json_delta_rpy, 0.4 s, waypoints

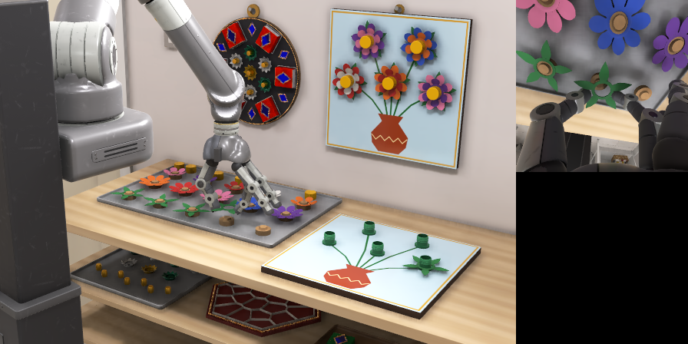R 518 102 859, -5 -6 -100, 42 -91 3, 36, tips 0 -31 176, 30 115 165, 0 28 178, -30 116 164. Base. Camera -680 -1134 1527, 69 65 -32, 69 -72 1

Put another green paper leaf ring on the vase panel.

{"arm": {"position": {"x": 29.6, "y": -62.0, "z": 37.5}, "rotation": {"roll": 0.0, "pitch": -0.2, "yaw": 5.6}, "grip": 0.14, "thumb": {"thumb_x": 0.0, "thumb_y": 1.8, "thumb_z": -0.6}, "index": {"index_x": 0.0, "index_y": -0.6, "index_z": 0.4}, "middle": {"middle_x": 0.0, "middle_y": -3.5, "middle_z": -0.7}, "ring": {"ring_x": 0.0, "ring_y": -2.0, "ring_z": 1.0}}}
